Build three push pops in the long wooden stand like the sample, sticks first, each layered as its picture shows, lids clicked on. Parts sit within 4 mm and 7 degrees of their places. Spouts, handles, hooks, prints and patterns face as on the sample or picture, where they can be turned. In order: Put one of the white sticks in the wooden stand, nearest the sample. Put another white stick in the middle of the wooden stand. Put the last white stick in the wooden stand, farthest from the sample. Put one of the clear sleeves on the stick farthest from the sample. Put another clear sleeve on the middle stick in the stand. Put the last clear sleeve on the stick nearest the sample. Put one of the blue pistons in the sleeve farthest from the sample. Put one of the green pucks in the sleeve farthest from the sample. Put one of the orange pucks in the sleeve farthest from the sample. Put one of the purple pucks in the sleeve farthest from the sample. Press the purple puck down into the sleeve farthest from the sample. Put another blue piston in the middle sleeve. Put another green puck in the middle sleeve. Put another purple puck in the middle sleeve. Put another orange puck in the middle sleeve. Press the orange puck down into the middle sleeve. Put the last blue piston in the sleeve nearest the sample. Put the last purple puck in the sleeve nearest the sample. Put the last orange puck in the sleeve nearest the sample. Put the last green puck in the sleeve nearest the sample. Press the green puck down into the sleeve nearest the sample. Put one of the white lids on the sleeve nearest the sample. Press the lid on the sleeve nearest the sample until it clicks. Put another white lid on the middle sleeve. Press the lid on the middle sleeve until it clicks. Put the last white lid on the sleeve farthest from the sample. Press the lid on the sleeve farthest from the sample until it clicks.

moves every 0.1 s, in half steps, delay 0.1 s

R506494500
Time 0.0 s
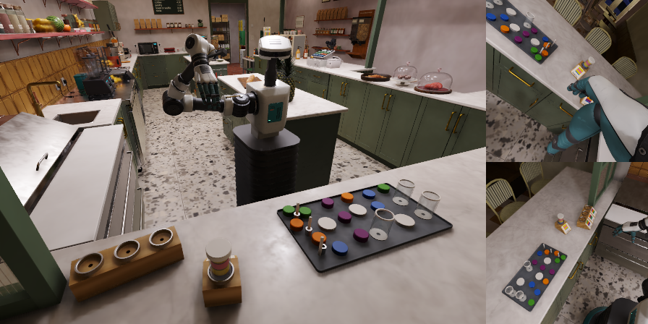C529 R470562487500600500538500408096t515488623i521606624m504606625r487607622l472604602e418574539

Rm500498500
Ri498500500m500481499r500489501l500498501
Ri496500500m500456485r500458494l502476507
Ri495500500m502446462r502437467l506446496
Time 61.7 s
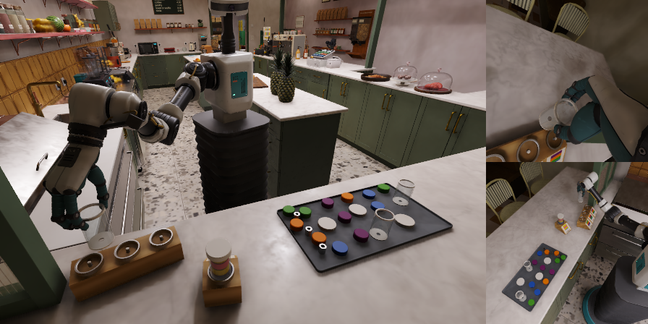C529 R419579347500600500473500404044t515517624i524576625m506576625r490543556l478541551e435569440

B500500475
hold
hold
R497520505 B500500500
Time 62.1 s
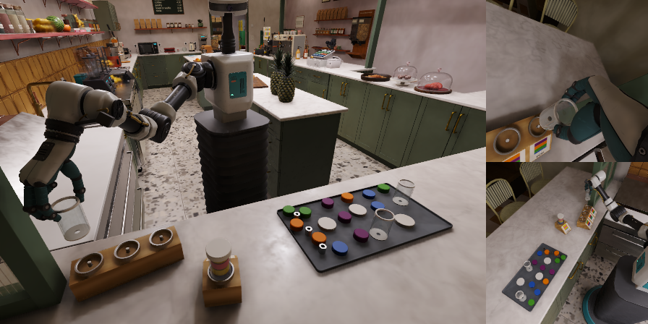C529 R407579352500600500467500406044t515517624i524576625m506576625r490543556l478541551e426569445

R488546511500498500500
R478572514500496500500
R476582515500494500500
R481574514500494500500
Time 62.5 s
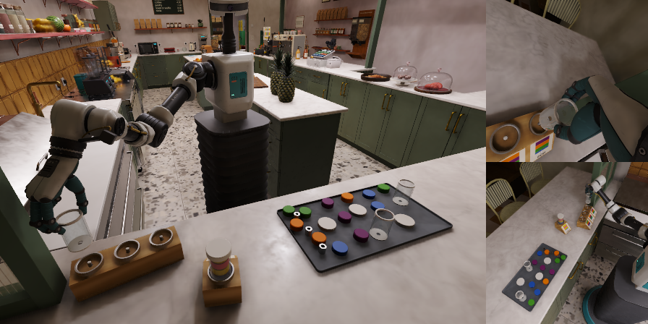C529 R404592353500600500469500405044t515517624i524576625m506576625r490543556l478541551e421574449

R488552511
R495524507
hold
R504496505
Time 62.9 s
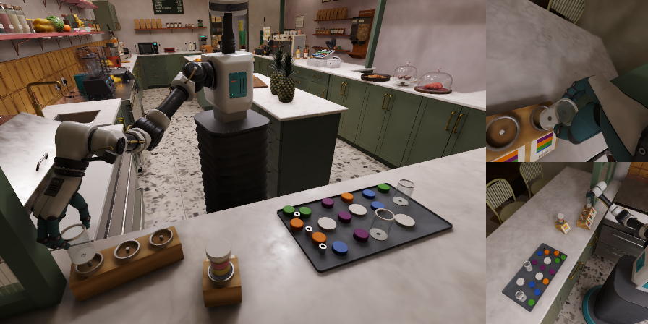C529 R401602354500600500471500404044t515517624i524576625m506576625r490543556l478541551e415580454

hold
R503498503
R509502498
R516508497
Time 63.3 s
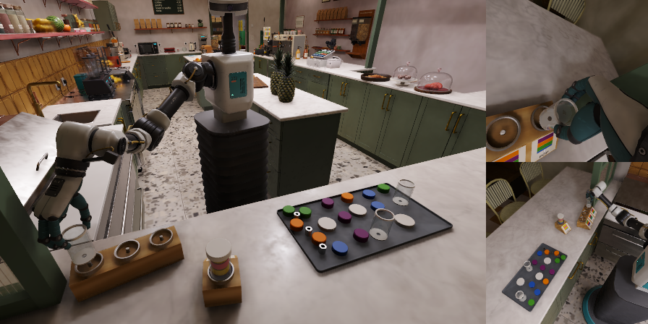C529 R402602354500600500471500404044t515517624i524576625m506576625r490543556l478541551e415580454

R514516498
R504520502
R498522504
R497520505
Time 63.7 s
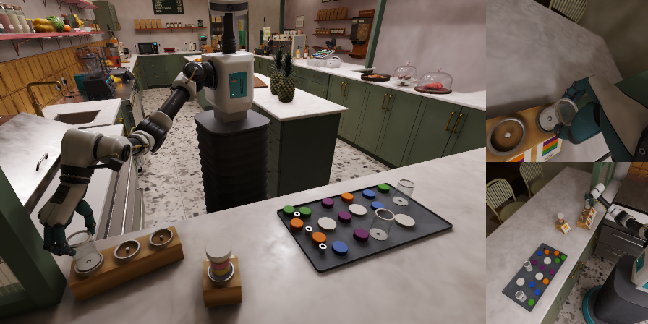C529 R404606353500600500471500404044t515517624i524576625m506576625r490543556l478541551e418581453

R497510505
hold
hold
R503498503
Rt501511498i499494499m500495499
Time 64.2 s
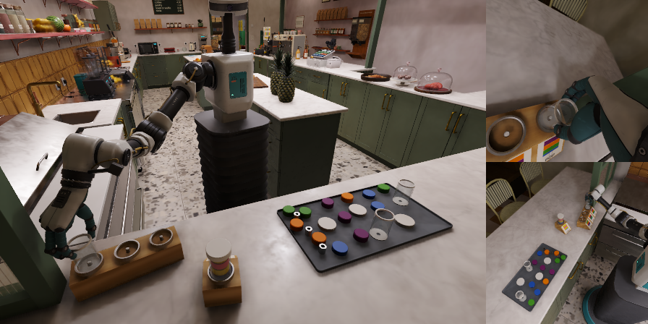C529 R403609353500600500471500404044t515517624i524576625m506576625r490543556l478541551e417582454

Rt500504500i500498500m500498500
Rt500499500i500501500m500501500
Rt500497500i500503500m500503500
Rt500495500i500505500m500505500
Rt500491500i500510500m500510500r500498504l501499504
Rt500493500i500508500m500508500r500499503l500499503
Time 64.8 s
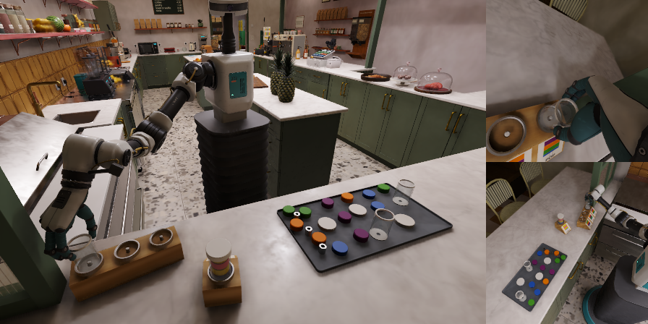C529 R403609353500600500471500404051t515513624i524579625m506579625r490543556l478541551e417582454

Rt500497500i500504500m500504500r500498506l501498506
R501492504r500500504l500500503
R500472503r500500504l500500503
R503452503r500500502l500500502
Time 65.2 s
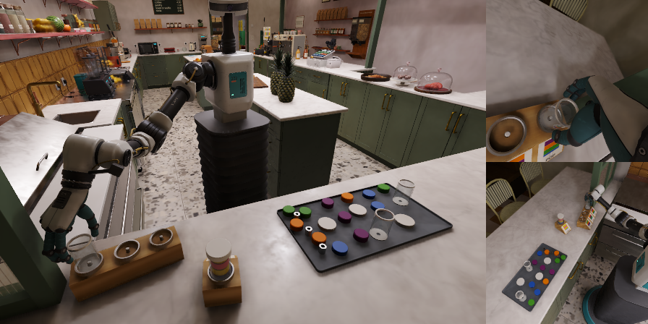C529 R403609353500600500471500404064t515507624i524586626m506587625r490541562l478539557e417582454

R517438507500498500500r500500502
R535438509500494500500l501500501
R560442511500492500500r500500501l501500501
R577450512500490500500r500499501
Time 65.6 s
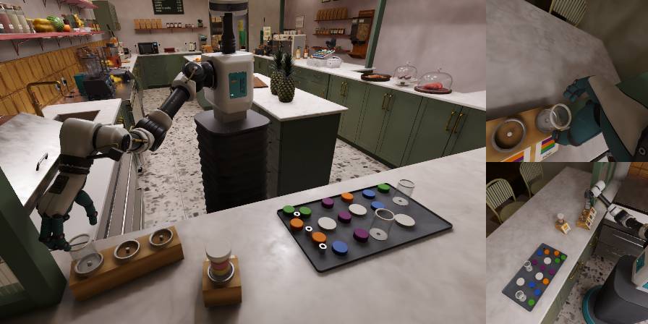C529 R406598354500600500472500404064t515507624i524586626m506586625r490541565l478540559e418579452

R572470512500492500500
R555488511500494500500r500499501
R528496507
R507496505
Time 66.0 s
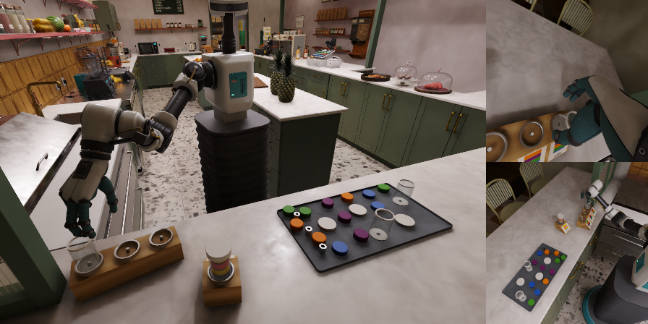C529 R421592355500600500478500402064t515507624i524586626m506586625r490540566l479539559e425581450

hold
hold
hold
hold
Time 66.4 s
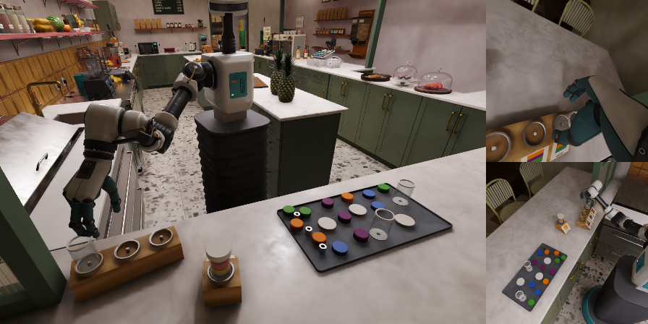C529 R421592356500600500478500402064t515507624i524586626m506586625r490540566l479539559e425581450

R503496503
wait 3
B500500505
B500500515
B500500526
B500500536
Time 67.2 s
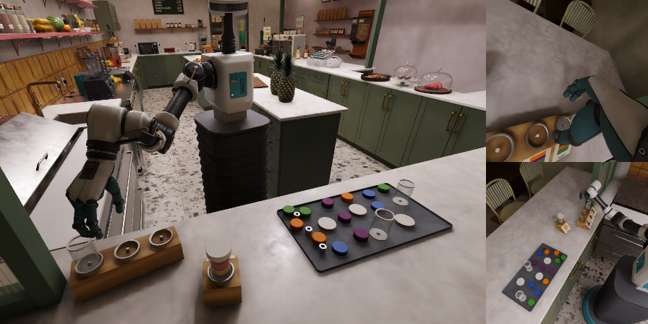C529 R423592355500600500479500402064t515507624i524586626m506586625r490540566l479539559e427581449

B500500545
B500500554
B500500562
B500500567
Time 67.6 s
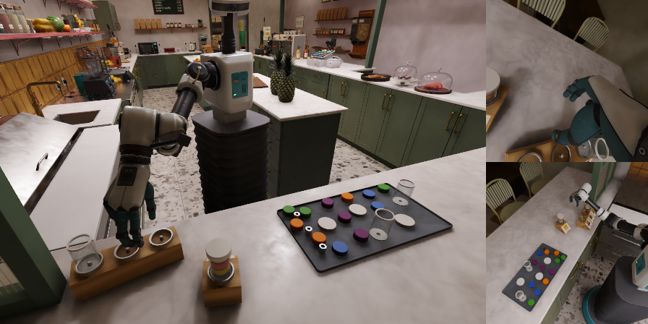C529 R451592348500600500493500400064t515507624i524586626m506586625r490540566l479539559e440581442

B500500573
B500500576
B500500579
R500496503 B500500579
